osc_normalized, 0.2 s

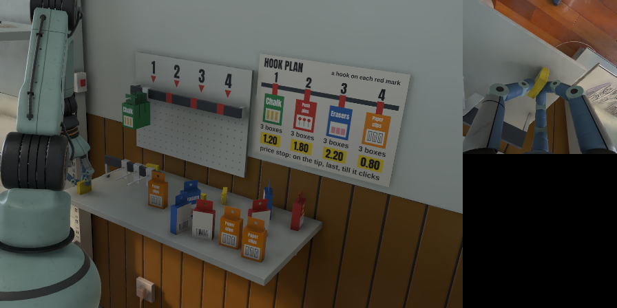R 315 267 38, 16 -14 -98, 3 99 -13, 11, tips 0 -19 147, 9 7 144, -8 7 145. Base. Camera -575 -799 626, 81 48 -34, 53 -85 6

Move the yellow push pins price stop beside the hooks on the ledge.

[0.000, 0.001, 0.007, 0.000, 0.000, 0.000, 1.00, 0.000, 0.000, 0.000, 0.000, 0.000, 0.000, 0.000, 0.000, 0.000, 0.000, 0.000, 0.000]
